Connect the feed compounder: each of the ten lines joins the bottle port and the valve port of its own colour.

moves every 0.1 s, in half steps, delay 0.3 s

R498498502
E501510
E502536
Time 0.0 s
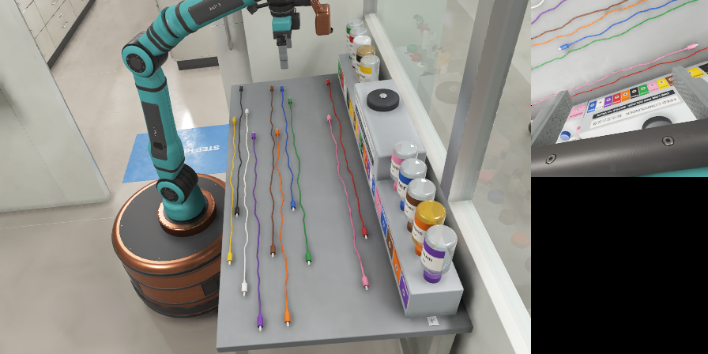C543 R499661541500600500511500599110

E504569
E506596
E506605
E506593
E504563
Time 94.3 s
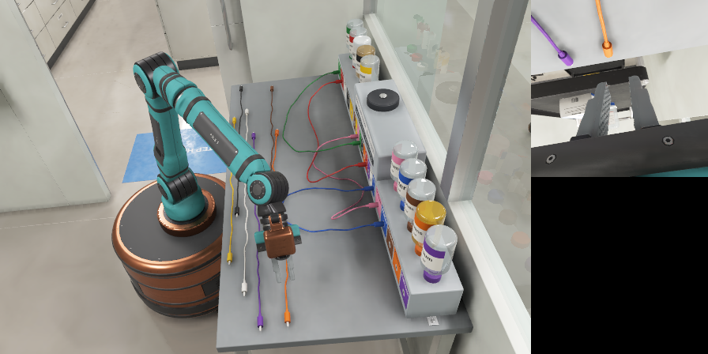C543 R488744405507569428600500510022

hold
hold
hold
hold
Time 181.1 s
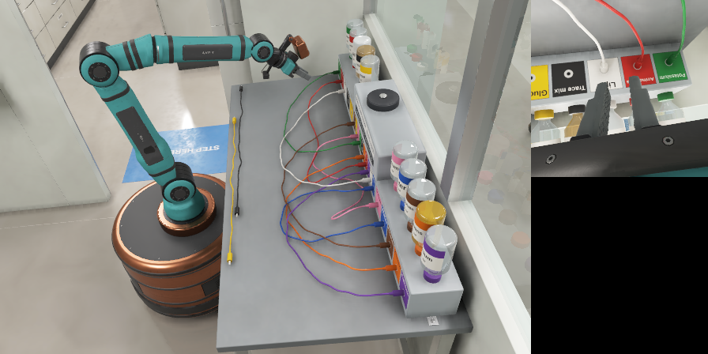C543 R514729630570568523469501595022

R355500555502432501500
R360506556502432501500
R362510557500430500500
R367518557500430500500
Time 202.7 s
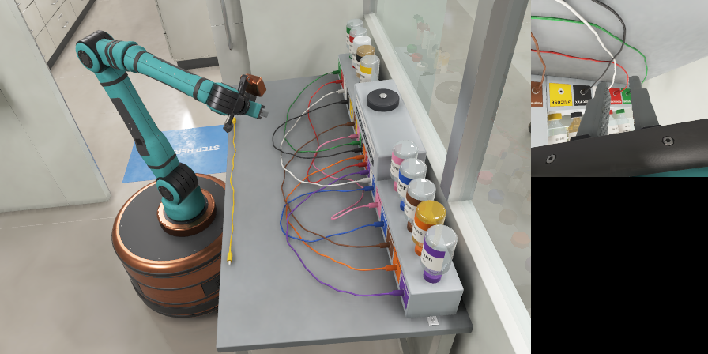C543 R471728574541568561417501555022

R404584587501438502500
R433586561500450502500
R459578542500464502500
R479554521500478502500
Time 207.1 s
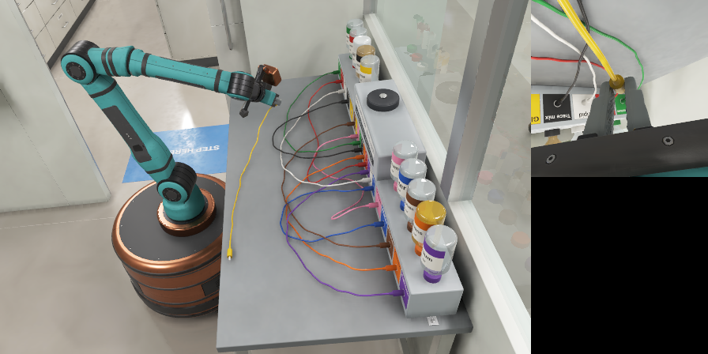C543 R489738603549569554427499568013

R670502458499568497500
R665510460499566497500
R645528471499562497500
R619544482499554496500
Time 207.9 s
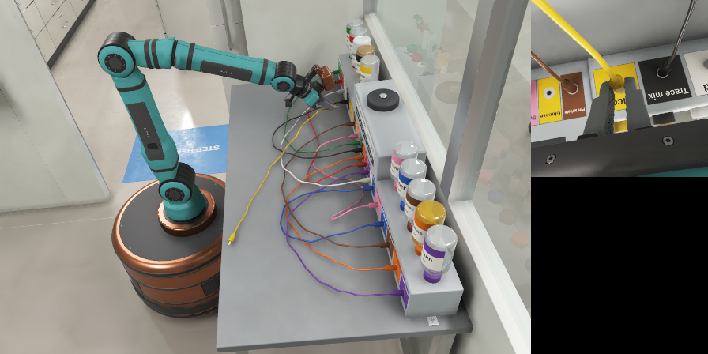C543 R539743591572569509488499599013

hold
R500500500
hold
hold
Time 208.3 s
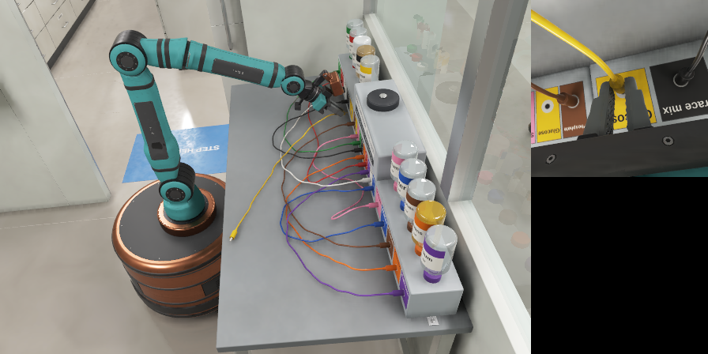C543 R545749591573568502497500600013

hold
R504496500
R512496498
R518496499
R522498499
R524498501
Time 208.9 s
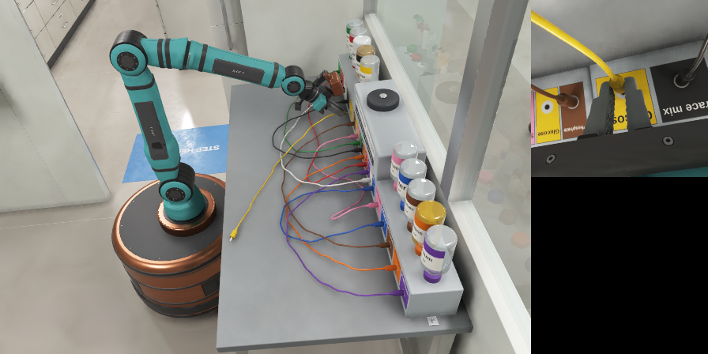C543 R546749591573568502497500600013

R526498501
R524498501
R522498501
R518498501
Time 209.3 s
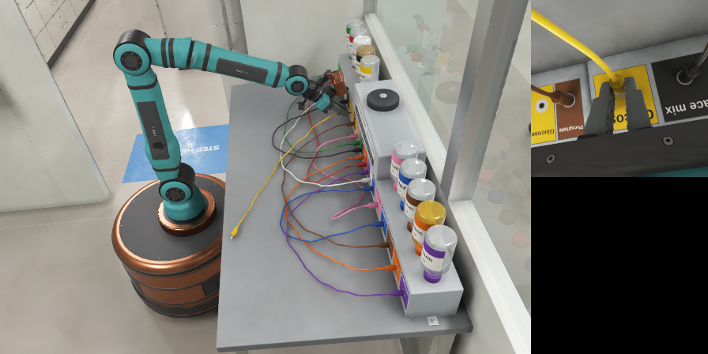C543 R549749591573568502497500600013

hold
hold
R510498500
hold
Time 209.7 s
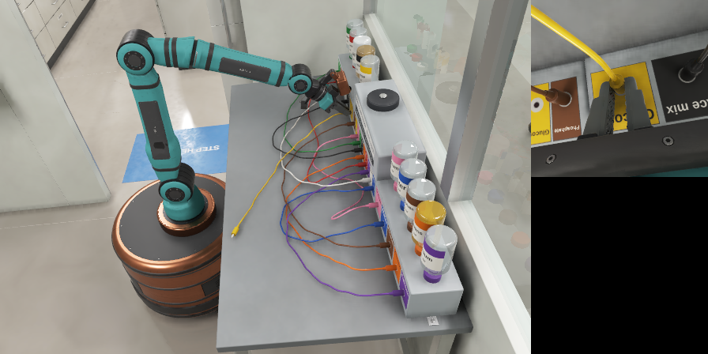C543 R551749591572569502497500600013

hold
R504498500
R498498500
R496498500
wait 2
R498498500500500500510
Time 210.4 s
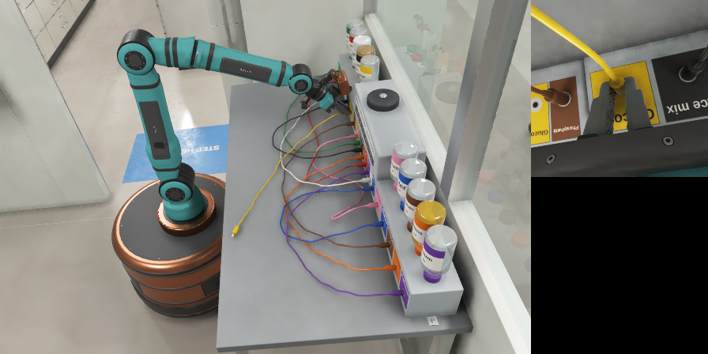C543 R551749591573569502497500600013

R498498500500500500509
hold
hold
R496494500
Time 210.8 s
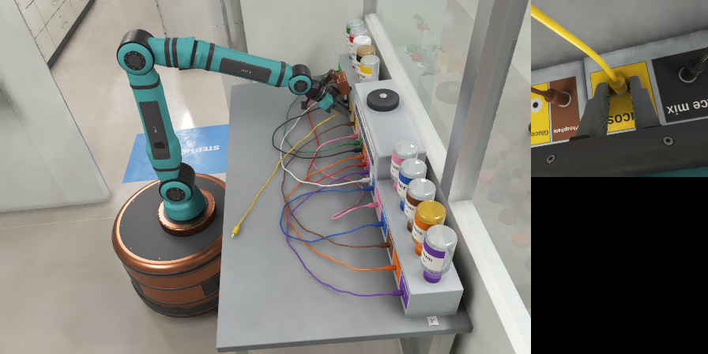C543 R551749591573568502497500600023

R488484500500502500500
R474470499500504500500
R448452498500510500500
R420438496500516498500
R392424493500524500500
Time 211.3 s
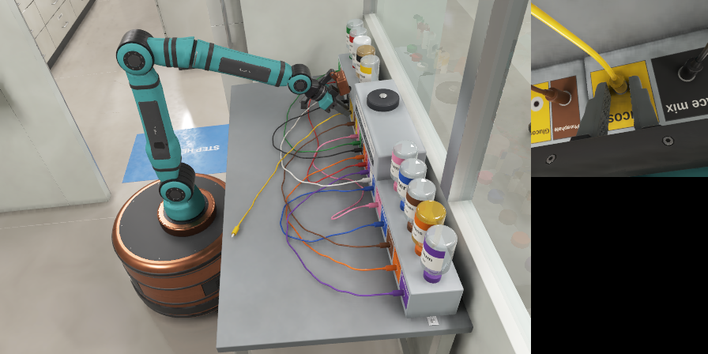C543 R550747591573569502497500600022

R372418485500532500500
R362424460500542500500
R362438431500550500500
R369452399500558500500
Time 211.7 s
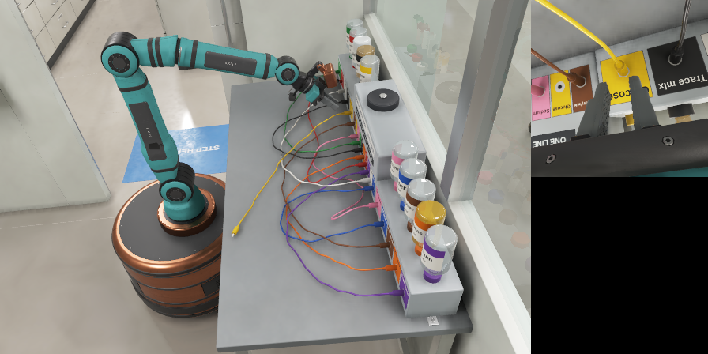C543 R538739591573568495506500600022

R376466377500562500500
R382478362500564500500
R389486354498564501500
R394492349498564501500
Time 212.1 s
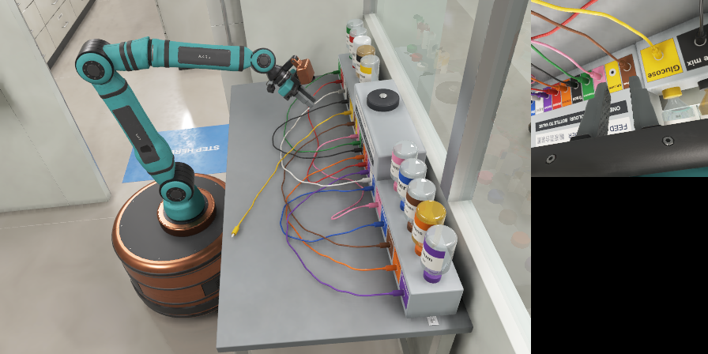C543 R517729580569568477532500595022

R400494346498566501500
R403500343498566501500
R405502342498564501500
R408506342499564501500
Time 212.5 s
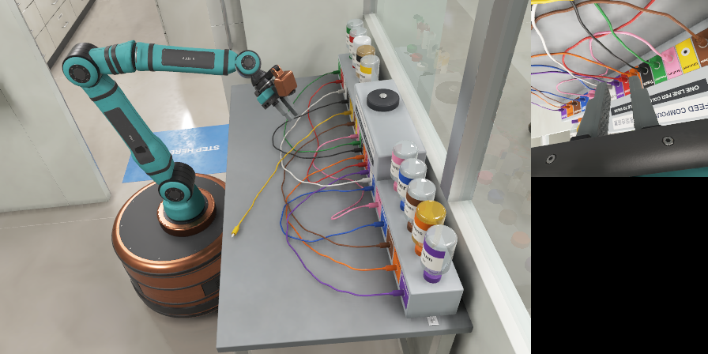C543 R499727557558568455562499578022

R409508342499564502500
R412510341499564502500
R412516341499566502500
R411522342499566502500
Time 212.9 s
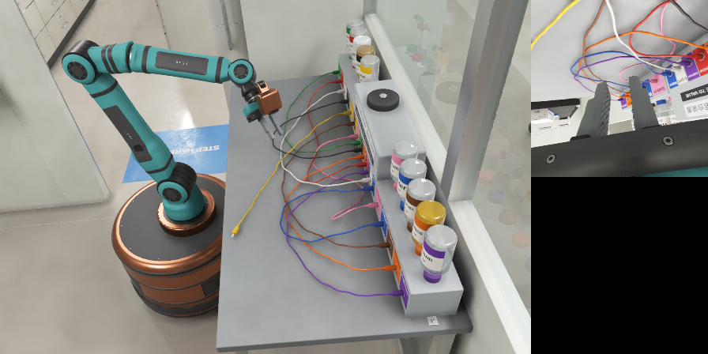C543 R483728529536568437587499549022

R412528345499568502500
R414540347500568502500
R418550354498570502500
R426566367498566502500
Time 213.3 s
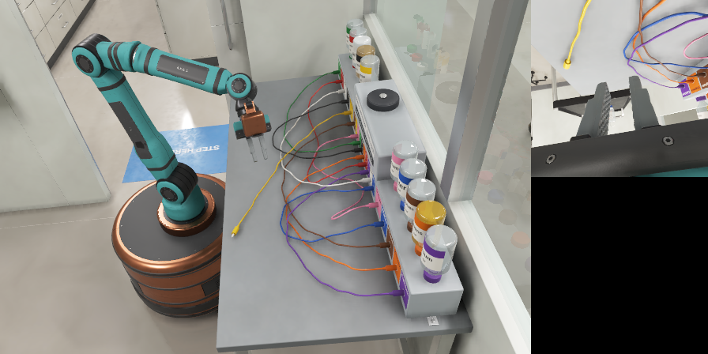C543 R471730507515569429598499520022

R436576388498562502500
R454578419500550502500
R470572447500538502500
R484550471
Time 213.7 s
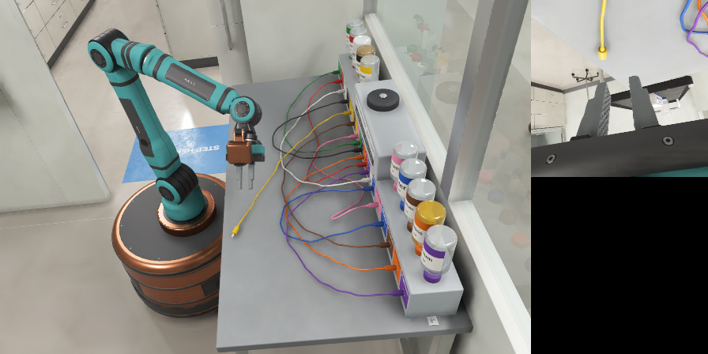C543 R459738485488568428599499483022

R492526488498512501500
hold
hold
hold
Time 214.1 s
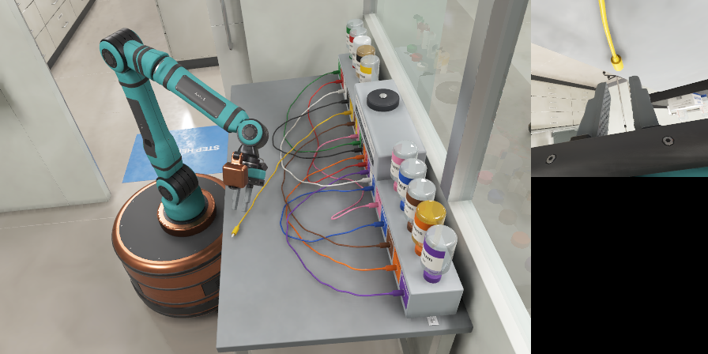C543 R454749476473568432593500464022

hold
R495504493
R492508486
R487518473
R483526464
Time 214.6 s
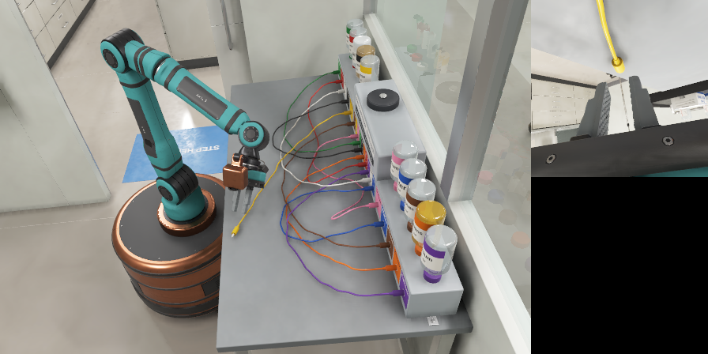C543 R454750476473568432593500463022

R481534458
R482538460
R485536467
R489530478500500500500
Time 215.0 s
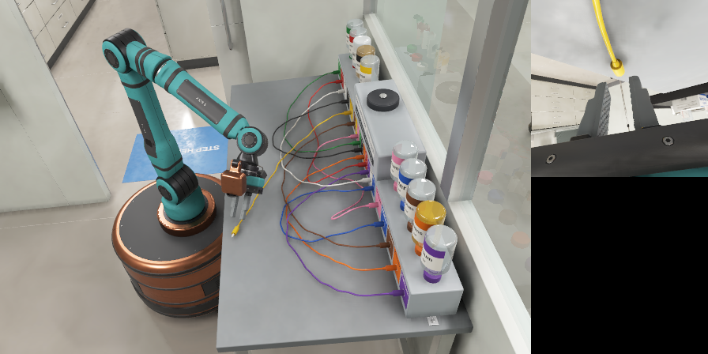C543 R452754471473568432593500463022

R494518490
hold
hold
hold
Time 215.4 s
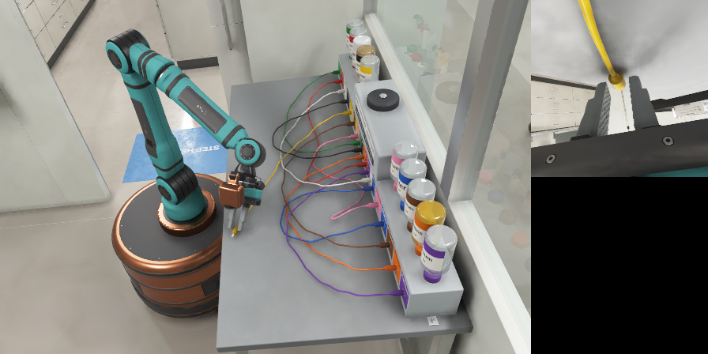C543 R450759466473568432593500463022

R498498501500500500478
hold
hold
hold
hold
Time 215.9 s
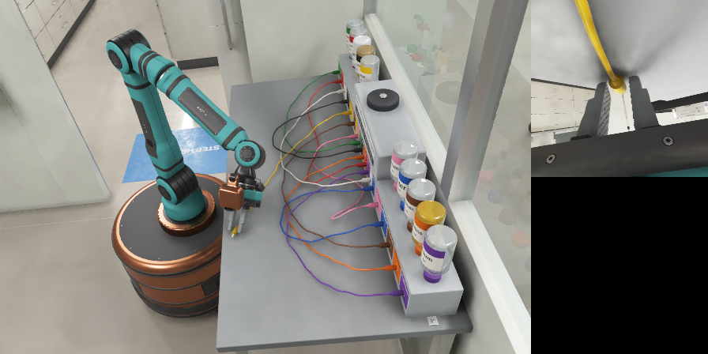C543 R450759466473568432593500463021

hold
hold
R499498503
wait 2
R501480504500498500500
R509458507500494500500
R530428512500482500500
R557408519500468500500
R588408532500452500500
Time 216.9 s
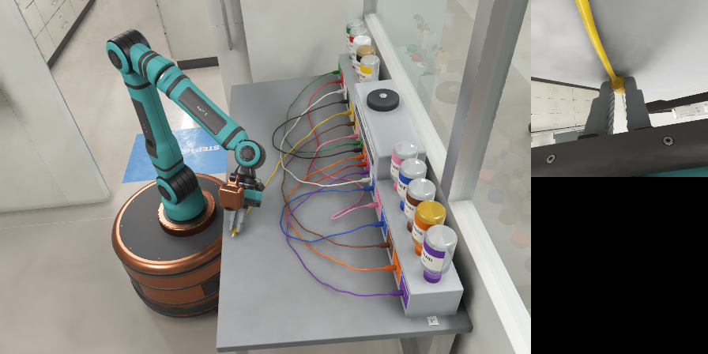C543 R450759466473568432593500463013

R617418545499440498500
R637440555500432498500
R649458561500428498500
R655474566500426498500
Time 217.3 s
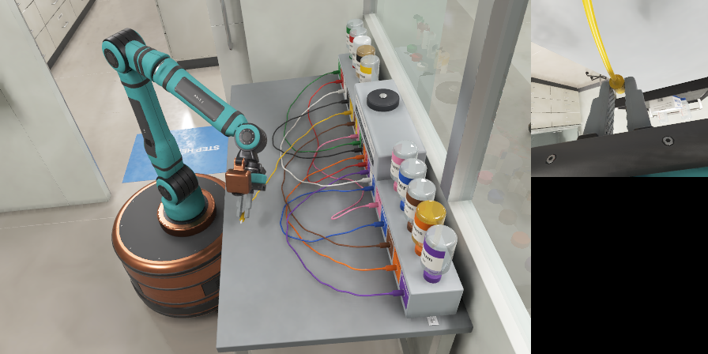C543 R460746469485568429598501480013

R658484573500426498500
R654490583500426498500
R650494597500426498500
R641496614501426498500
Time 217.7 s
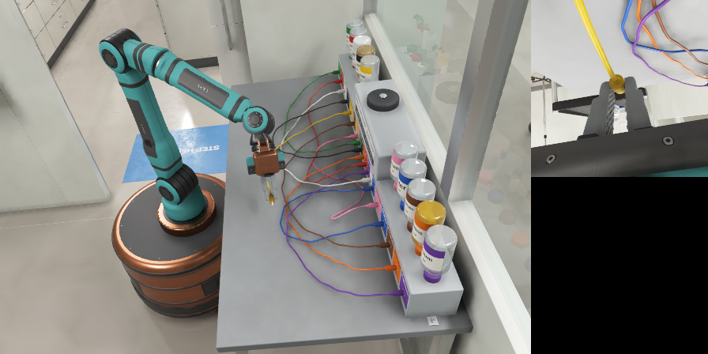C543 R486739480516568429597501523013

R631496633501426498500
R616496649501428498500
R603496661501432498500
R586496671501436499500
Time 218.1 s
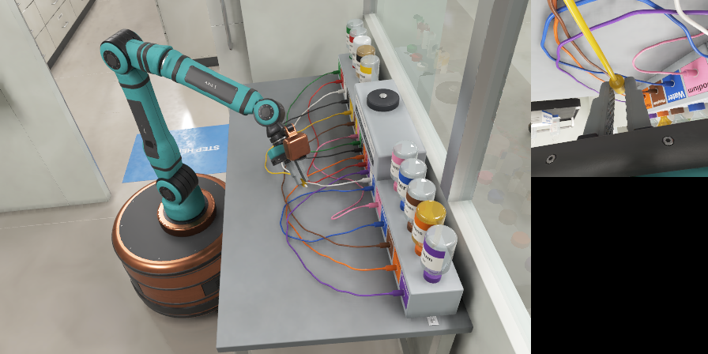C543 R507738494539568439584501555013

R573496678501440499500
R562498683502444499500
R558500685502444499500
R558504685502442499500
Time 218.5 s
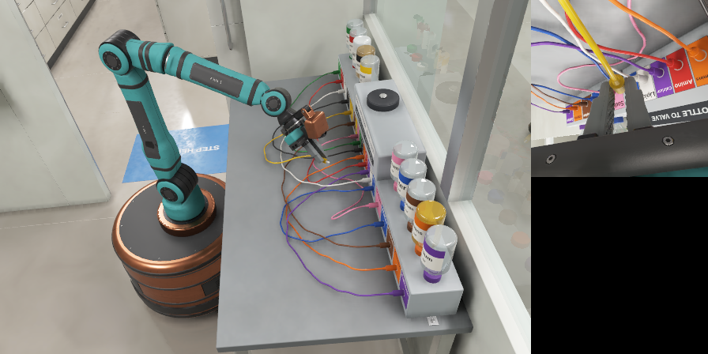C543 R523738518559568457559501581013

R561512677502440499500
R562528646504440499500
R562544607504442499500
R558554564502452500500
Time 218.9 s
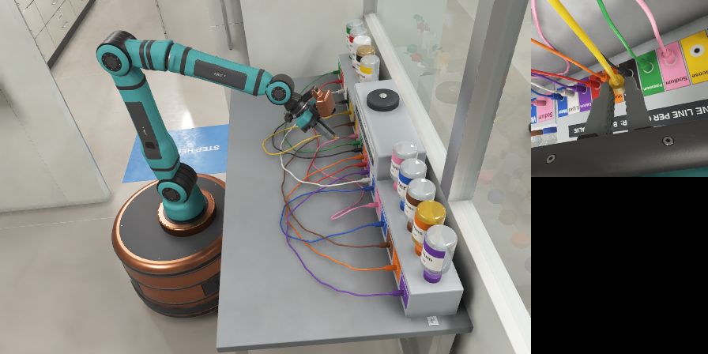C543 R534738550570568479528501596013

R550554532502466498500
R533538512
hold
R504506500
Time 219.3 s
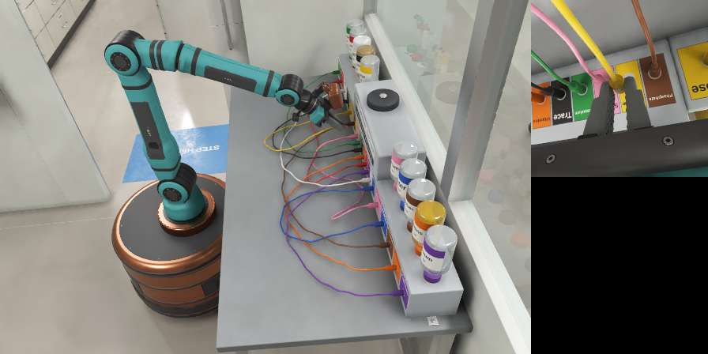C543 R543745564573569498503501600013

R500502500
hold
hold
R504498500
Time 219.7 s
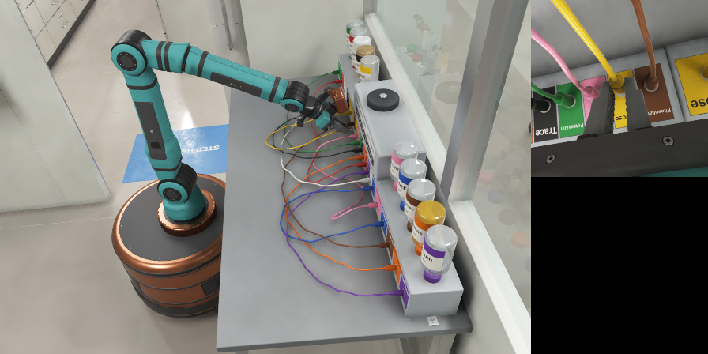C543 R546749564573568502497500600013

R512496500
R518496503
R524498503
R524496503
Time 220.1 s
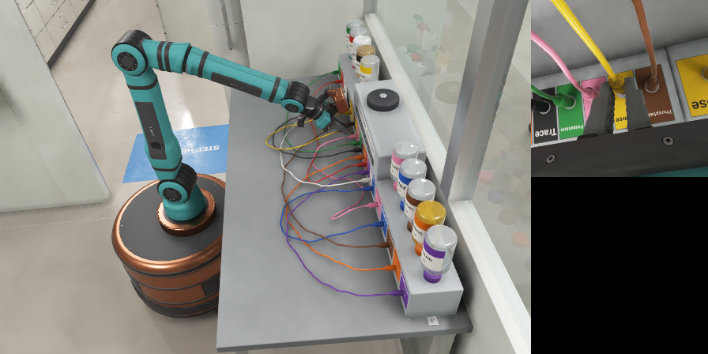C543 R547749564573568502497500600013

R526498501
R524498501500498500500
R522498501
R518498501
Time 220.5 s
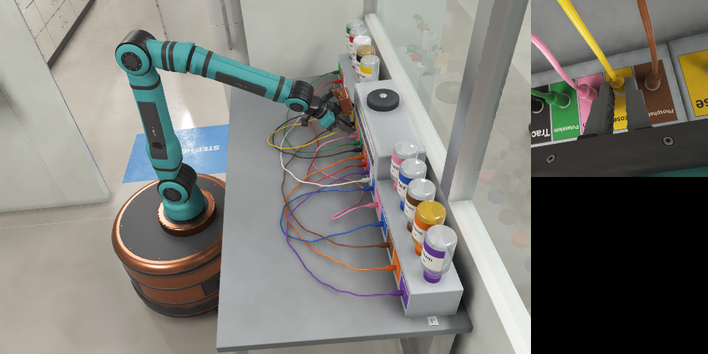C543 R551749565573568502497500600013

hold
hold
R504498500
R498498502
